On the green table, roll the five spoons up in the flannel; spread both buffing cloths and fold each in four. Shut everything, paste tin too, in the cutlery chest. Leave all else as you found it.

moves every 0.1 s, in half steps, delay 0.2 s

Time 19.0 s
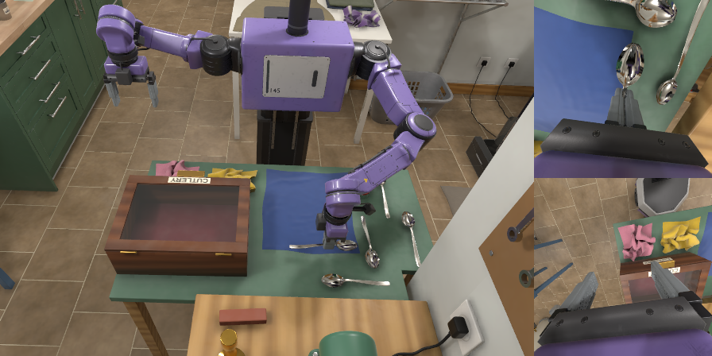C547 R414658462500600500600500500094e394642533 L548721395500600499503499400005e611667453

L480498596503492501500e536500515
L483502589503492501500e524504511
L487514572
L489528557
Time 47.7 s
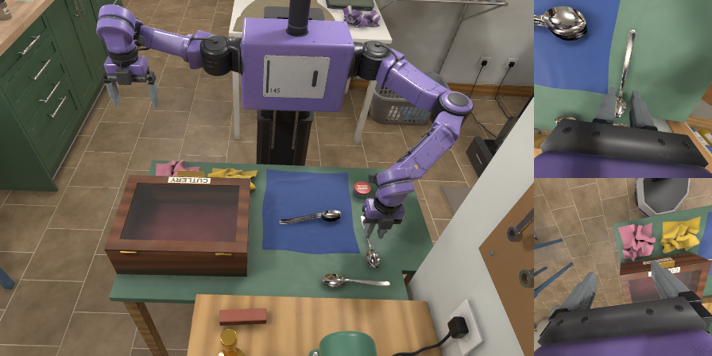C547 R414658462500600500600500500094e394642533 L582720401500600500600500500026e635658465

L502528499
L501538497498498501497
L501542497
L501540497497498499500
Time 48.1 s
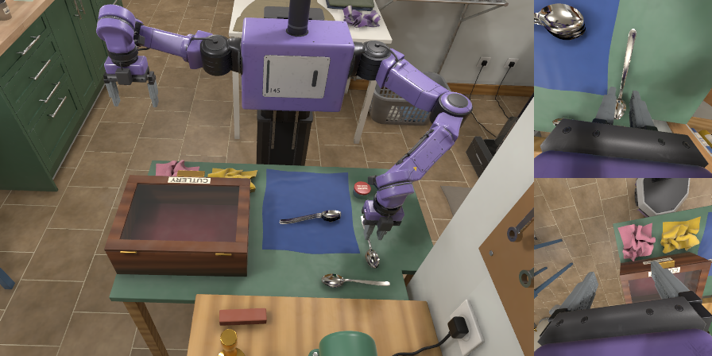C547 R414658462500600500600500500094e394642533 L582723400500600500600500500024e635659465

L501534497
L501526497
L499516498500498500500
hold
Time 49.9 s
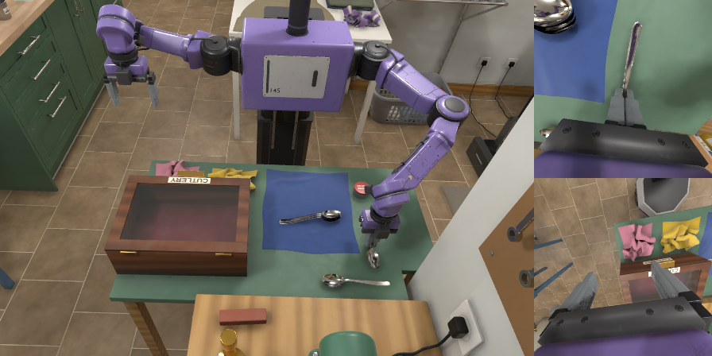C547 R414658462500600500600500500094e394642533 L582730400500600499600500502005e634661465

L495430508500502500500
L491440513500512500500
L485456517500524500500
L478474521500534500500
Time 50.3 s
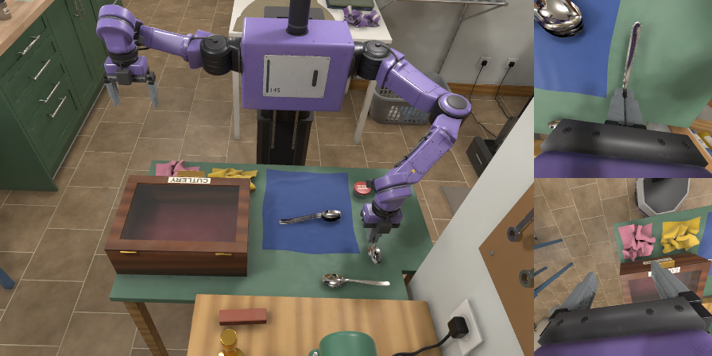C547 R414658462500600500600500501094e394641533 L582721401500600499600500501005e635658465

L472482527502540499500e500502500
L465486531502542499500
L459488533500544500500
L454492536500544500500
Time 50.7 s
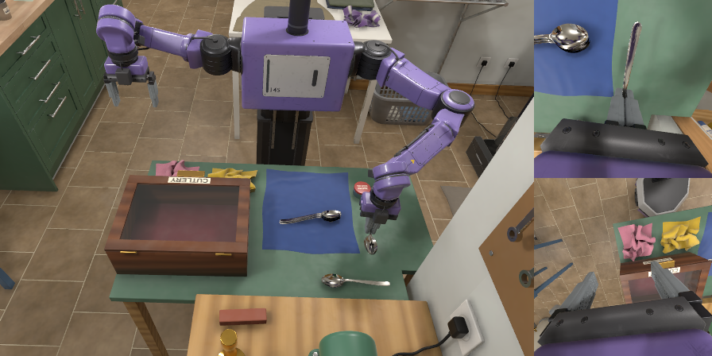C547 R414658462500600500600500500094e394642533 L578717404500600499599500483005e636657465

L450492537501544502500
L448494538501544502500
L448496538501542502500
L447496536500542500500e481506486
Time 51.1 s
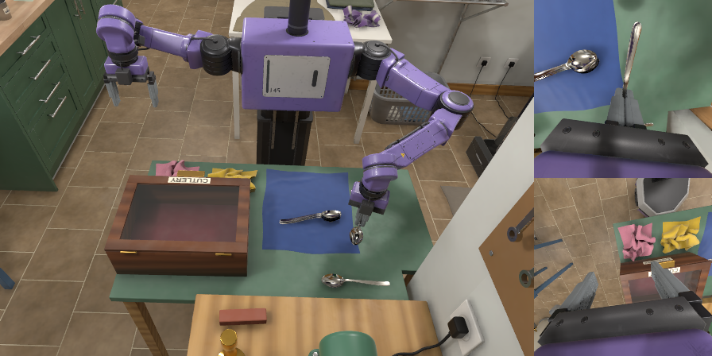C547 R414658462500600500600500500094e394642533 L571715410500600499592500460005e634657464

L449498535502542499500e481508486
L449498532502544499500e479514485
L452500528500544500500
L450500529500544500500
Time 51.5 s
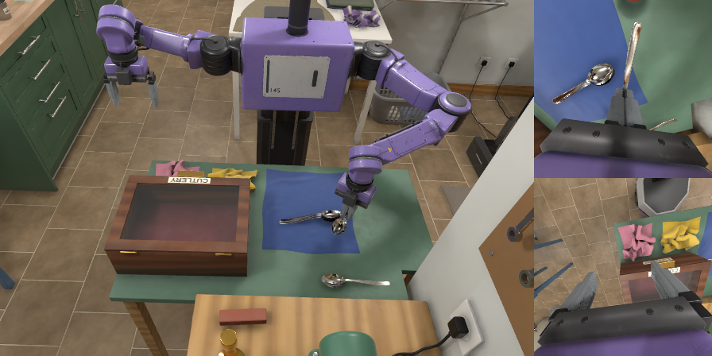C547 R414658462500600500600500500094e394642533 L563715415500600500580500440005e632658462

L450500529500544500500
L447502529500544500500
L447502529500544500500
L446504527500544500500e470514483
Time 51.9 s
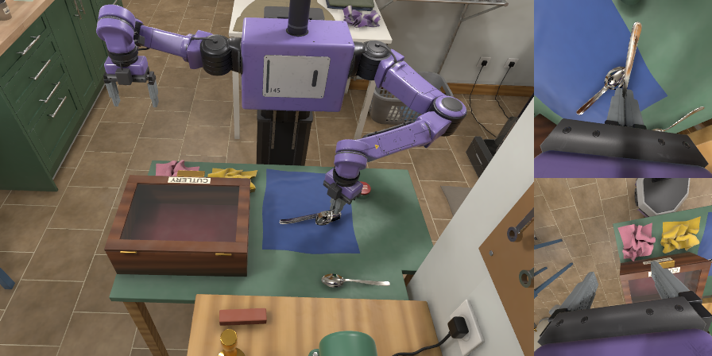C547 R414658462500600500600500500094e394642533 L555715420500600500563500422005e628659460

L448504526501542502500
L451504524501542502500
L455506522500542500500
L457506518498544501500
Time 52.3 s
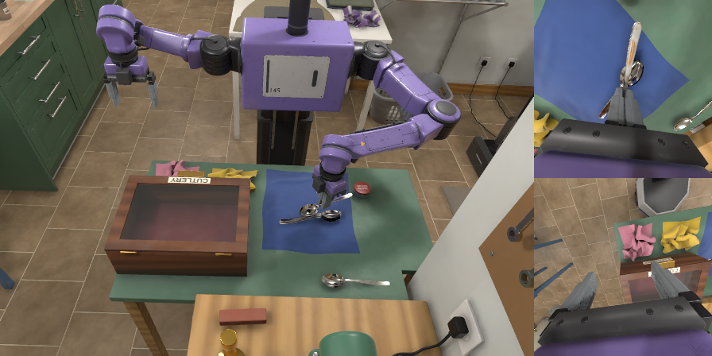C547 R414658462500600500600500500094e394642533 L546715424500600500543500410005e623661457

L460510516498542501500e472520489
L467516512498536501500
L475524509500528500500
L482534505500518500500
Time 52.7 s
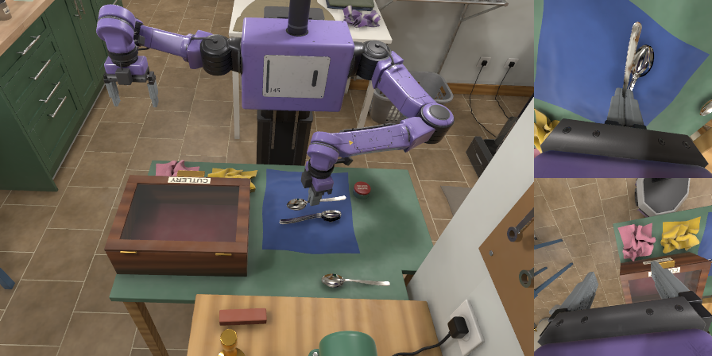C547 R414658462500600500600500500094e394642533 L540717427500600500521500402005e618663455

L489538502500510500500
L494530502
hold
hold
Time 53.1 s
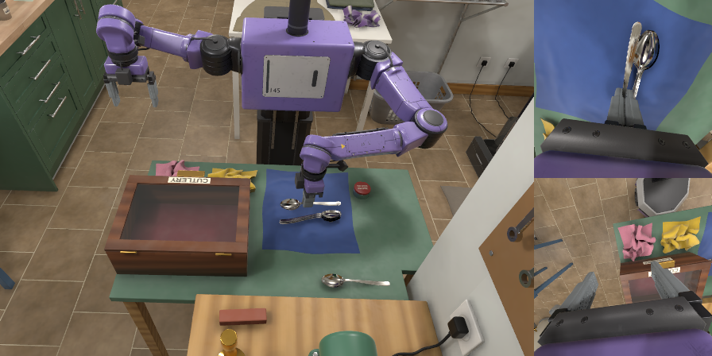C547 R414658462500600500600500500094e394642533 L537722428500600500511500401005e616667455

hold
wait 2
L500502500
L500504500
L500508500500502500500
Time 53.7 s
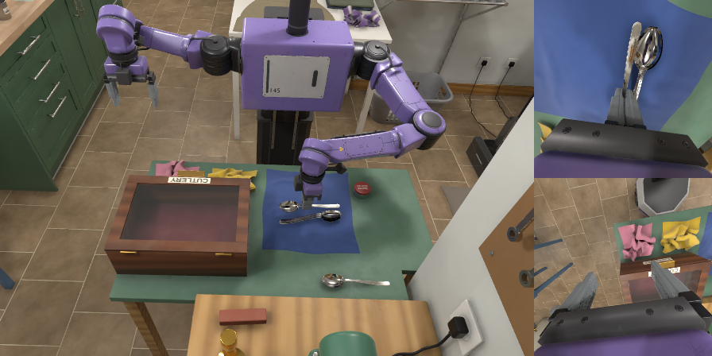C547 R414658462500600500600500500094e394642533 L536723428500600500510500401005e616667455

L500510500
L500512500
L501512502e499514503
L501512502
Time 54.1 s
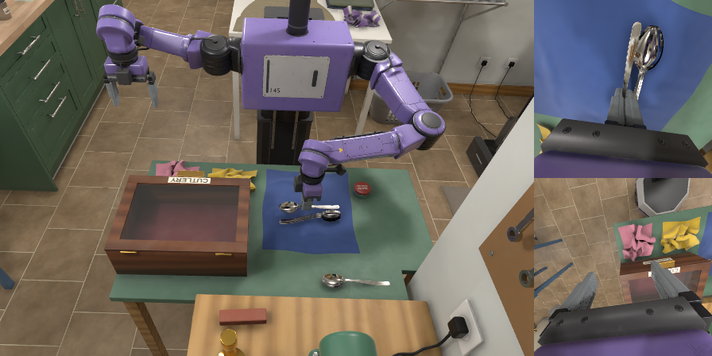C547 R414658462500600500600500500094e394642533 L536725428500600500509500400005e616668455

L501512502
L500512500
L500512500
L498512501
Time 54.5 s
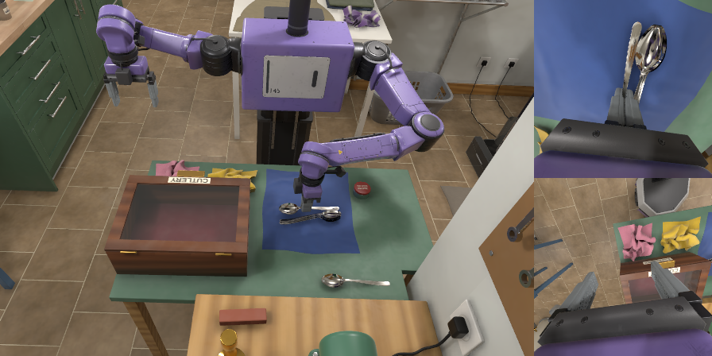C547 R414658462500600500600500500094e394642533 L536727428500600500509500400005e616670455

L498512501
hold
L500506500
hold
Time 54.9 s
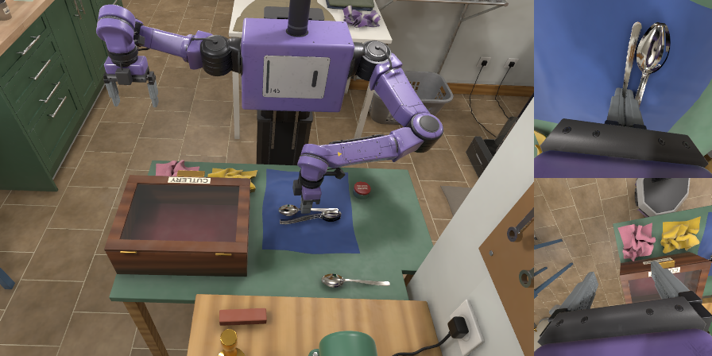C547 R414658462500600500600500500094e394642533 L536729428500600500509500400005e616671455

hold
hold
L500502500500500500510
L500500500500500500509
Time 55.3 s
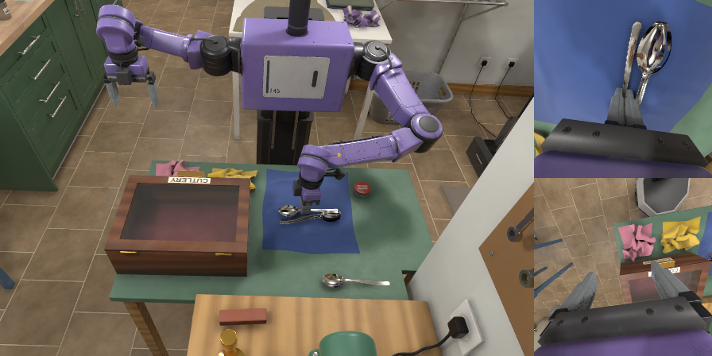C547 R414658462500600500600500500094e394642533 L536729428500600500509500400005e616671455

hold
hold
hold
hold
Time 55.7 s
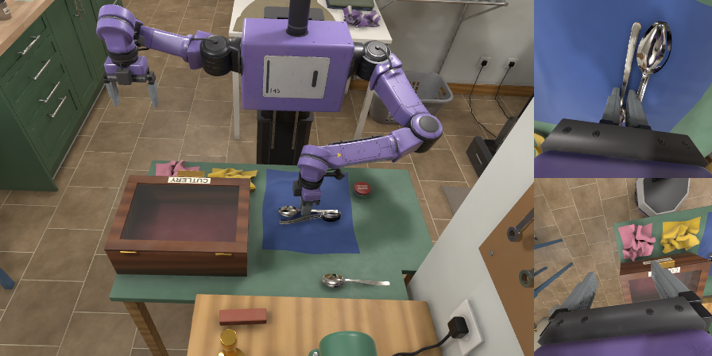C547 R414658462500600500600500500094e394642533 L536729428500600500509500400014e616671455

hold
L501482502
L503462501
L503440501500498500500e503468493
L503430498502498499503e503464493
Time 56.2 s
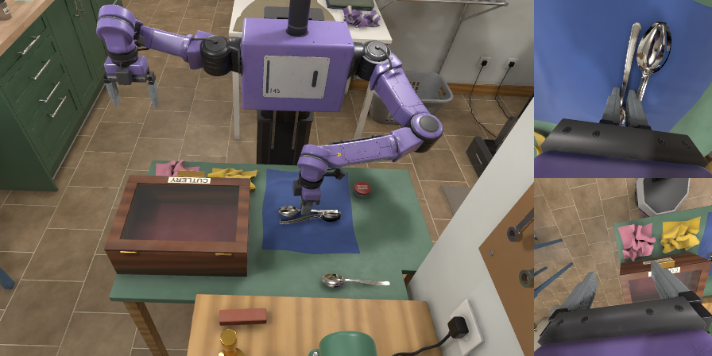C547 R414658462500600500600500500094e394642533 L536727428500600500509500400014e616669455

L508440490
L512458478500502500500
L524476456500504500500
L534484434500504500505e506496501
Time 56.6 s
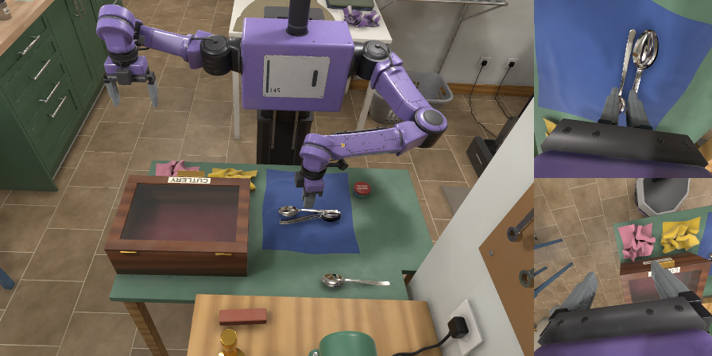C547 R414658462500600500600500500094e394642533 L537717427500600500510500401017e616664454

L545488410500504500500e503500501
L549492395500504500503e497504499
L554494387500504500500e491502496
L555496389500504500500e484502494
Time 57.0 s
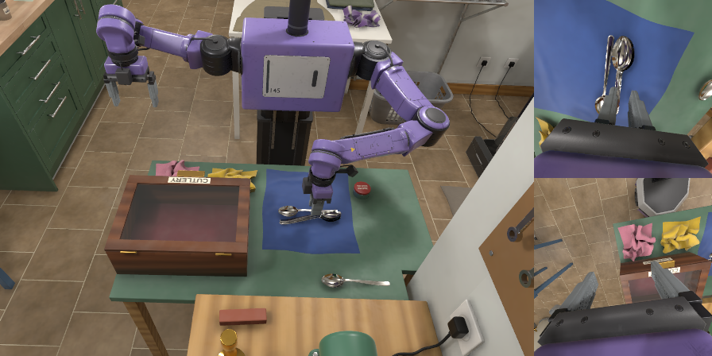C547 R414658462500600500600500500094e394642533 L543715414500600500508500400025e617664454

L551498394500504500500e479504492
L548502401497504499500e476504492
L545506407497504499500e469504489
L544510408497504499500e465504489
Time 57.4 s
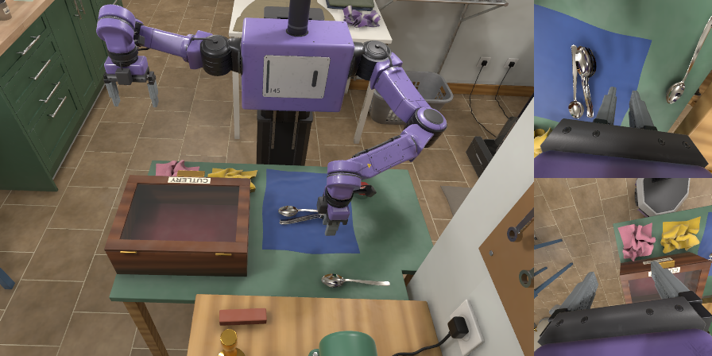C547 R414658462500600500600500500094e394642533 L551715397500600501505501400025e614664453

L543514411e459502488
L543518411e451500486
L539518416498504501500e443500484
L536518423497504499503
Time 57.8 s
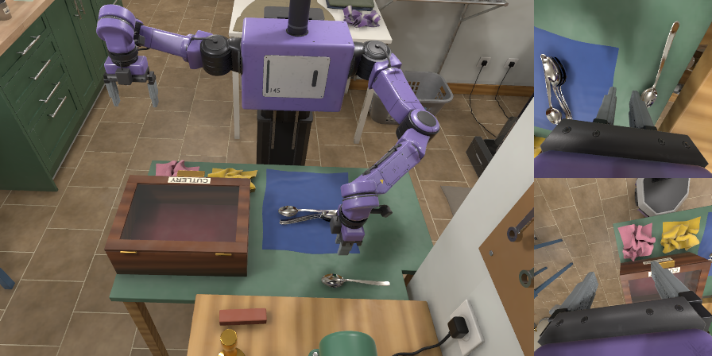C547 R414658462500600500600500500094e394642533 L558717383500600501504501400025e607664451

L530516438
L522514453
L514508470
L506504484
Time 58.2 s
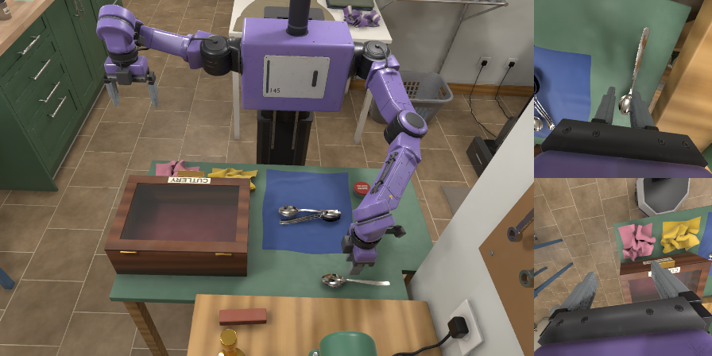C547 R414658462500600500600500500094e394642533 L564719373500600501502501400028e598663449

hold
hold
L500500500500500500500
hold
hold
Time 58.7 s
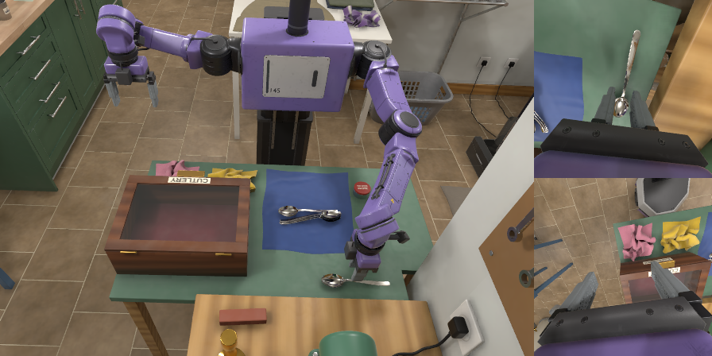C547 R414658462500600500600500500094e394642533 L565720371500600500502500400028e596663448

hold
L500506500
L499514498500500500497
L501528497
L501536497
L501540497
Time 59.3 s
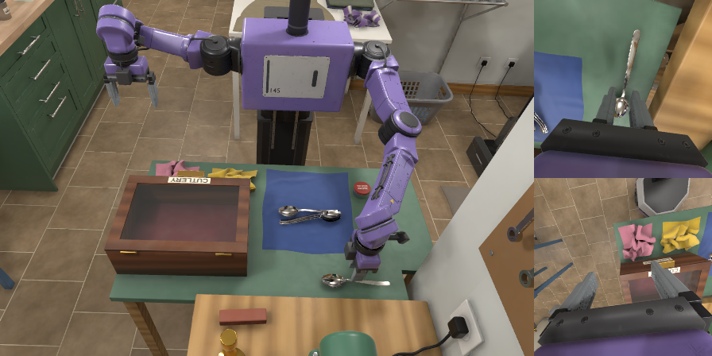C547 R414658462500600500600500500094e394642533 L564721370500600500502500400025e595663448

L499540498
L501534497
L502526499
L500516500
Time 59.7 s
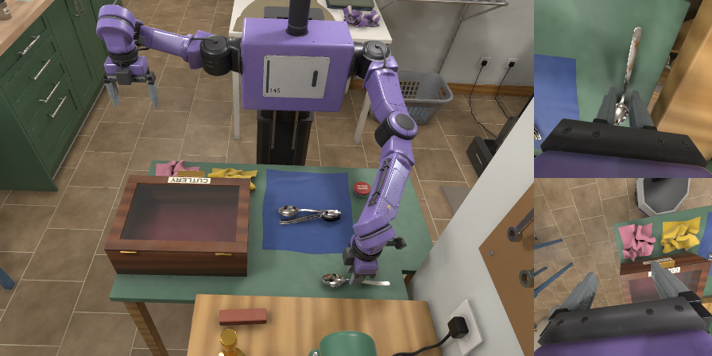C547 R414658462500600500600500500094e394642533 L564727370500600500502500400025e593665449

L500508500
hold
hold
hold
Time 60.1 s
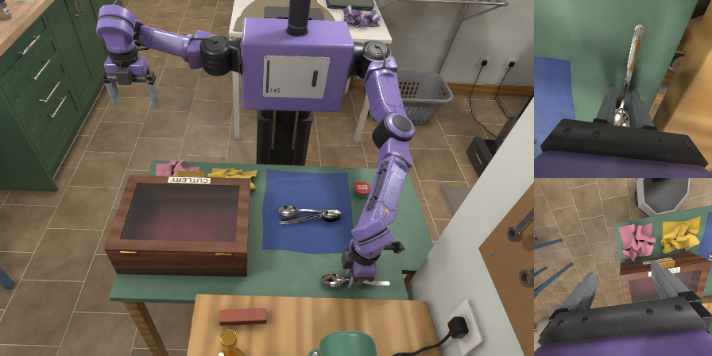C547 R414658462500600500600500500094e394642533 L564730370500600500502500400025e592666449

L500500500500502500474
hold
hold
hold
hold
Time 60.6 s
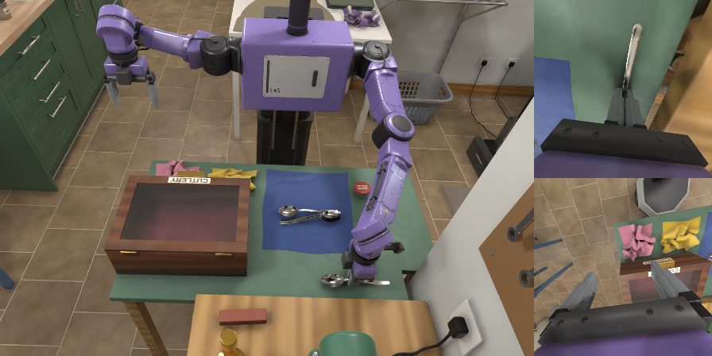C547 R414658462500600500600500500094e394642533 L564730370500600500501500400005e592666449

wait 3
L498484501
L498466504
L496446509e530490502
L495436518
L492442529500498500500
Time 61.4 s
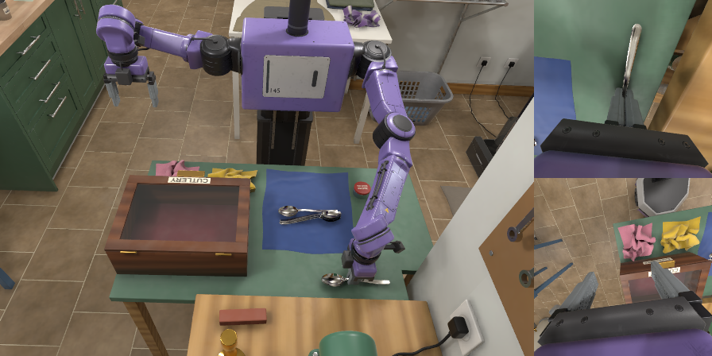C547 R414658462500600500600500500094e394642533 L564727370500600500501500400005e594665449

L485454540
L476468556500496500500
L469476570
L460482582501496502500e555510515
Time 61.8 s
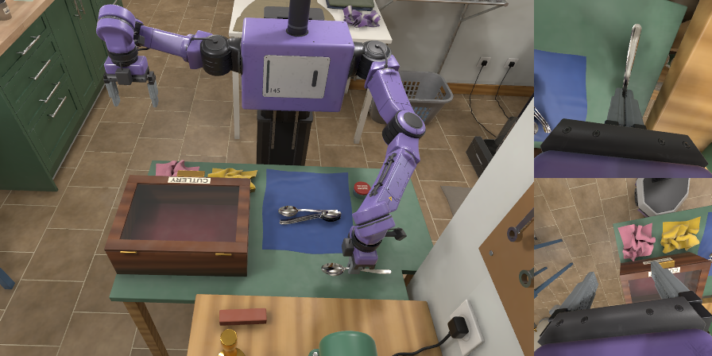C547 R414658462500600500600500500094e394642533 L562718374500600499502499400005e602664450

L455486593
L452490599503496501500
L453492601
L452496599503496501500e531498511
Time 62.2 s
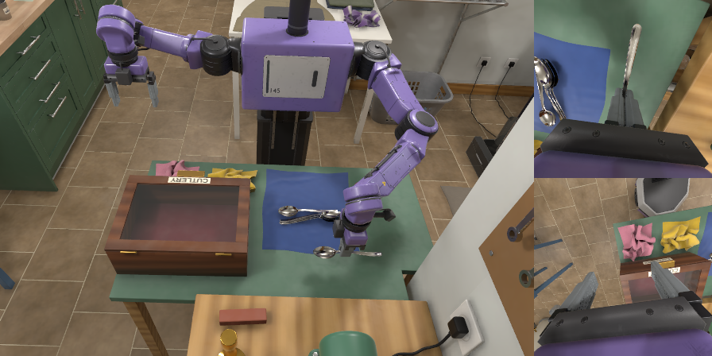C547 R414658462500600500600500500094e394642533 L556715387500600499504499400005e611665452

L454498596e523502509
L452502597503496501500e517504508
L454504598503496501500e513500506
L452506599503496501500e509498504
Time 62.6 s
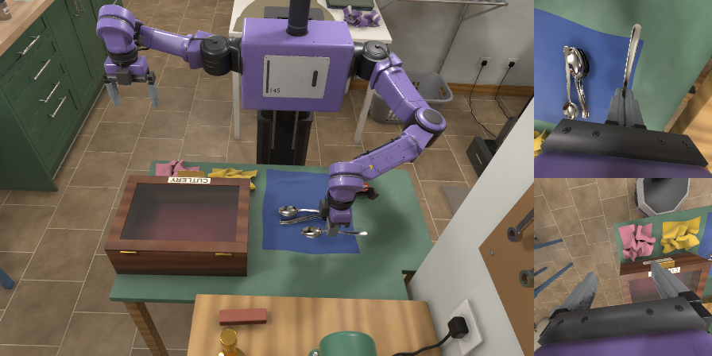C547 R414658462500600500600500500094e394642533 L549714402500600499506499400005e616664454

L454508598503496501500e503498501
L455510590503496501500e497504499
L462514579502496499500
L471520559
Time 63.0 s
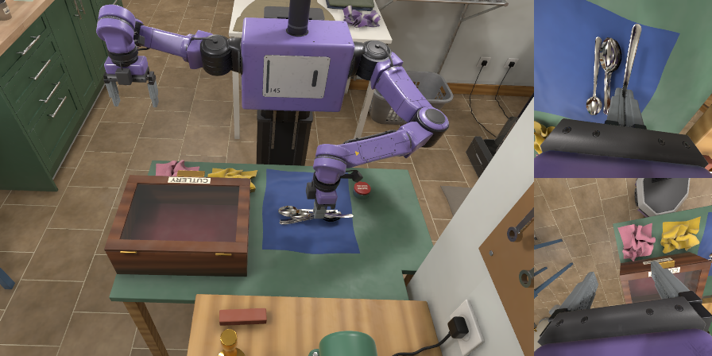C547 R414658462500600500600500500094e394642533 L541715417500600499508499400005e617664454

L479530542500498500500
L486536526
L491538515
L497528507
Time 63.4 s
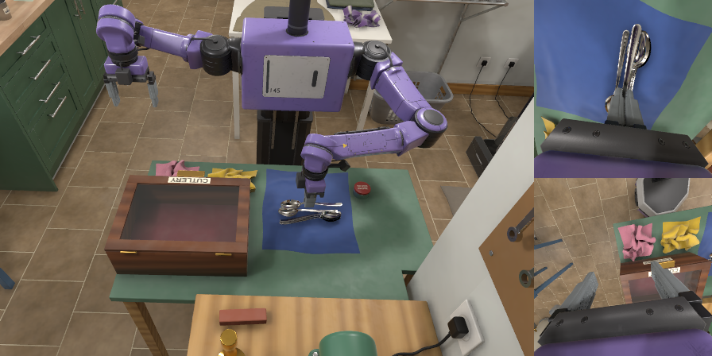C547 R414658462500600500600500500094e394642533 L537719426500600500509500400005e616666454

L499516503
hold
hold
hold
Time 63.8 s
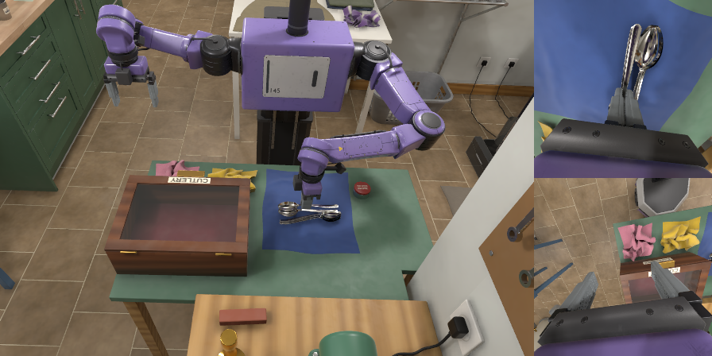C547 R414658462500600500600500500094e394642533 L536723428500600500510500400005e616668455

hold
L500502500
L500504500
L500508500
L500510500
L501510502
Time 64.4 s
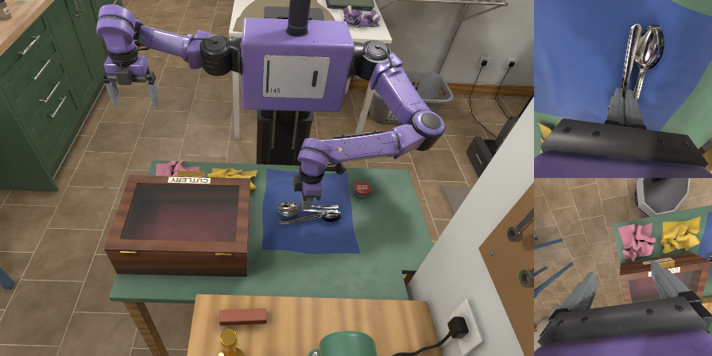C547 R414658462500600500600500500094e394642533 L536724428500600500510500400005e616668455

L501512502e500514504
L503512501
L503510501
L502508499
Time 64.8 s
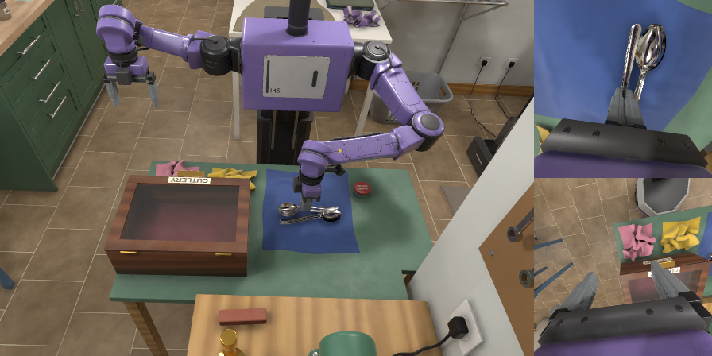C547 R414658462500600500600500500094e394642533 L536726428500600500509500400005e616669455

L500506500
hold
hold
hold
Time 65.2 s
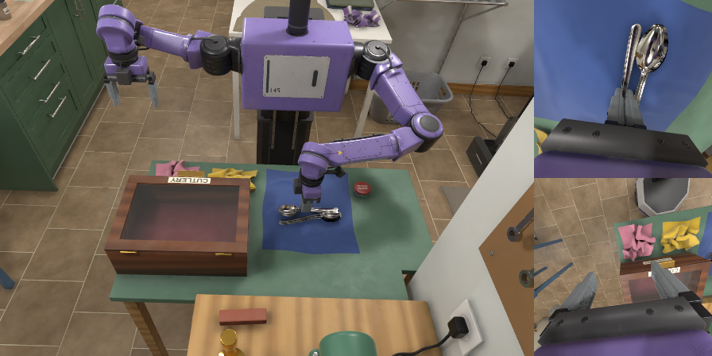C547 R414658462500600500600500500094e394642533 L536727428500600500510500400005e616670455

hold
L500500500503498501510
L500500500503498501509
hold
L500500500500500500500
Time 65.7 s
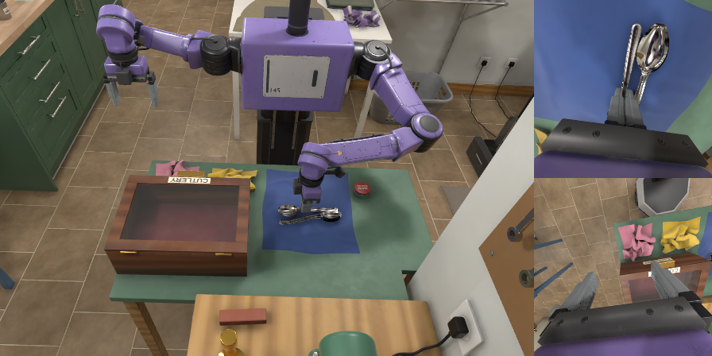C547 R414658462500600500600500500094e394642533 L536727428500600500510500401015e616670455

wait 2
R500498500
R500490500e500490500 L500490500e501492502
R500474500e500474500 L500474500e501474502
R500454500e500454500 L500452500e501454502
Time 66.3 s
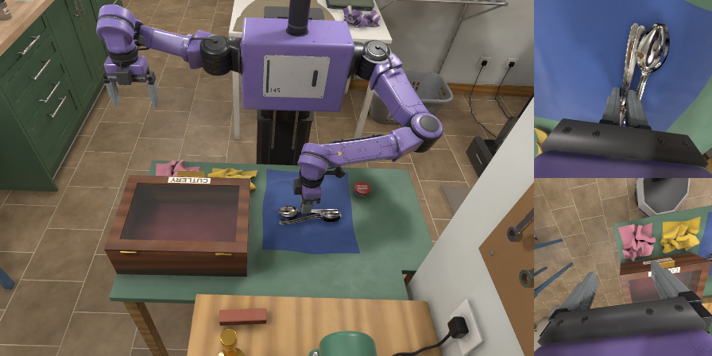C547 R414657462500600500600500500094e394641533 L536727428500600500510500401014e615670455

R501438502e500440500 L501438502e502440499
R501430502e501434497 L501430502e502434499
R501432502e501436497 L501434502e502434499
R502442499e500442500 L502444499e500442500
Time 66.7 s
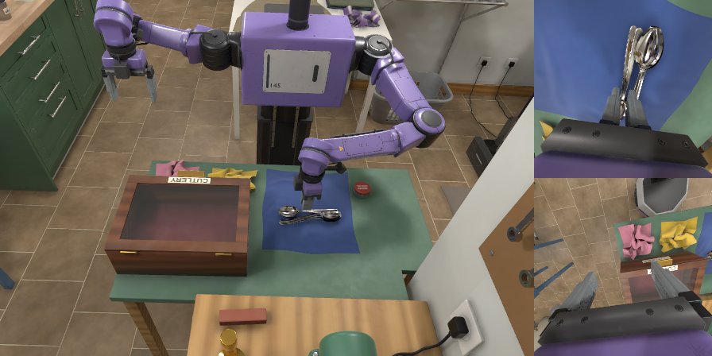C547 R414650462500600500600500500094e394633533 L536720428500600500510500401014e616662455

R502462499e501458502 L500462500e501458502
R500480500
L500492500
hold
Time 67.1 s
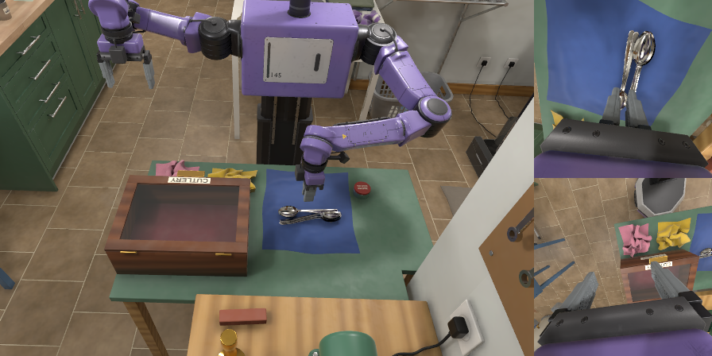C547 R414642462500600500600500500094e394626533 L536711428500600500510500401014e616654455

hold
R513504494500496500500 L502498499
R526510488500490500495
R545518478500482500500 L506500498500502500500
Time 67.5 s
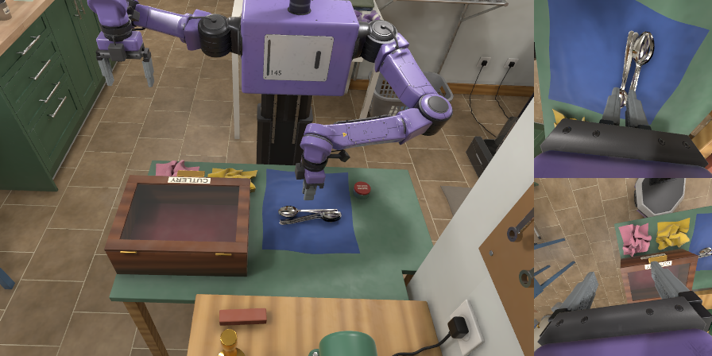C547 R414641462500600500600500501094e394625533 L536711428500600500510500401014e616654455

R562524470500474500497 L508500497500502500503
R575530464500470500500 L508500495
R581534463500466500496 L508500495500502500500
R582536462500466500500 L510500494
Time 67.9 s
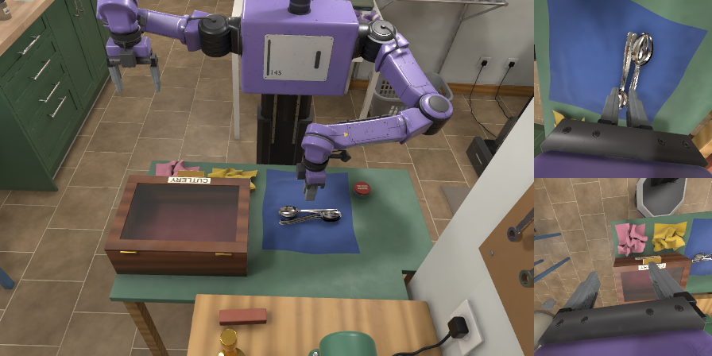C547 R423645458500600500599500513086e392628526 L537711427500600500509500400017e616654456

R584536461500466500497 L512500492
R583536459499466498500 L511500491500502500500
R583536459499466498497e508512419 L512500490500502500503e503500501
R582536457499464498500e512506421 L511500488e505504504
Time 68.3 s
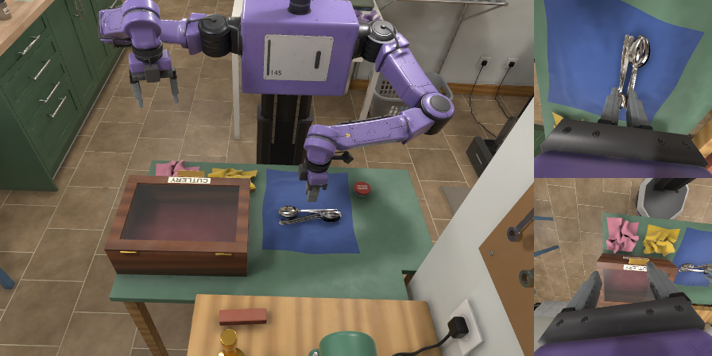C547 R436651452500600500595500531079e392631513 L539711426500600500509500400017e617654456

R582536457500464500496 L513500487500502500500
R583538459500464500500 L513500487
R580540458500466500497 L513500487
R580540458499466498500 L513500487498502501500
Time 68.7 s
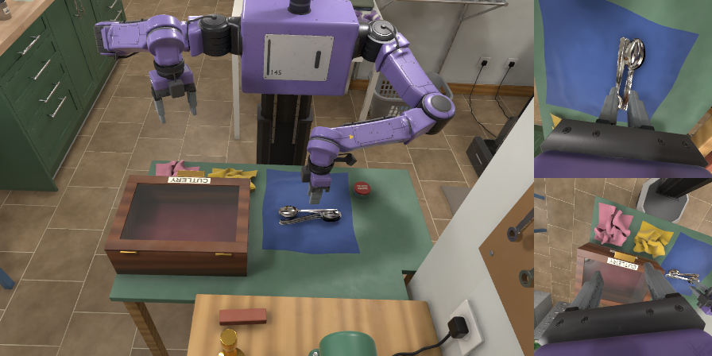C547 R449657445500600501587500549072e394633500 L541711424500600500507500400020e618654457

R579540457499466498496 L513500487498502501503
R579540457499464498500 L513500487
R579540457499466498497e542532421 L514500484500502500500
R579540457497466499500e548536422 L515500483
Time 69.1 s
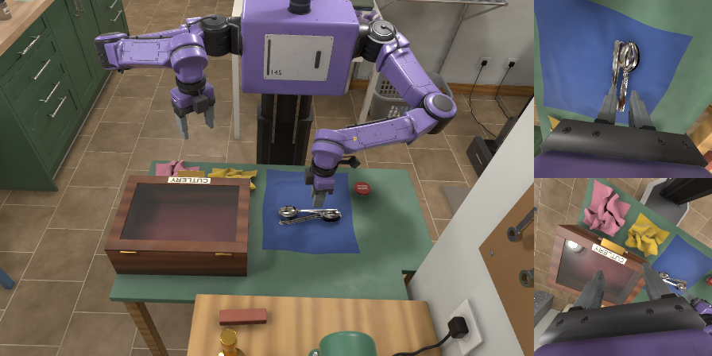C547 R461663438500600501577500564065e399635487 L543711422500600500506500400023e619654457

R579542457499466498496e555540422 L515500483500502500500
R579542457499466498500e558538427 L515500483500502500500
R580542454500466500497e560538431 L515498483500502500503
R581542453499466498500e563530436 L514500481
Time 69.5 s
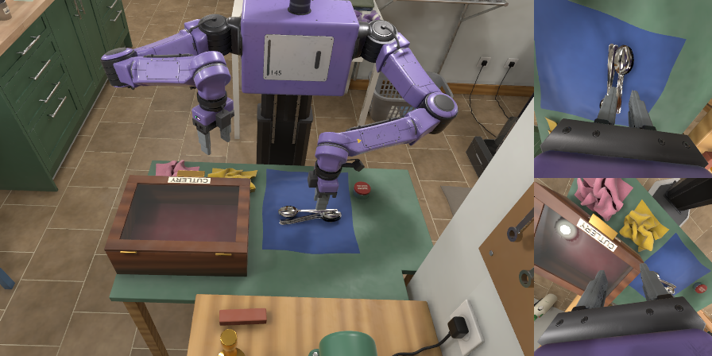C547 R474670431500600501563500578058e407641475 L545711419500600500506500400023e620655458

R583542452499466498496e566526439 L516502480500502500500
R585542448499468498500e576532440 L518502477500504500500
R589540446497468499497 L521504473500504500503
R590542445498468501500 L521504470
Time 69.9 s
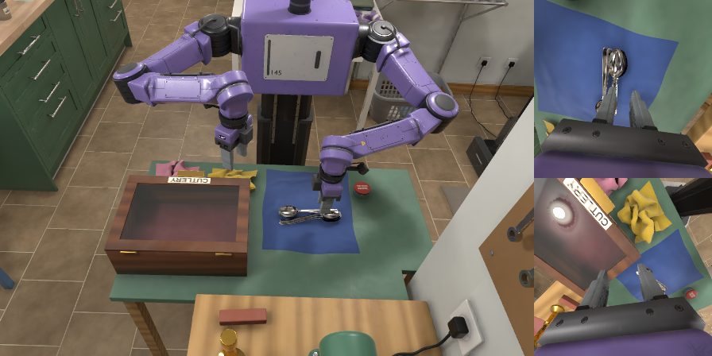C547 R487676424500600501548499588051e418645464 L547711416500600500504500400026e621654458

R590542445498468501496 L521506470499502498500
R586542445499468498500e593544460 L520506468499502498500
R583544447499468498497e588540467 L520506468500504500503
R577546449499466498500 L520506468
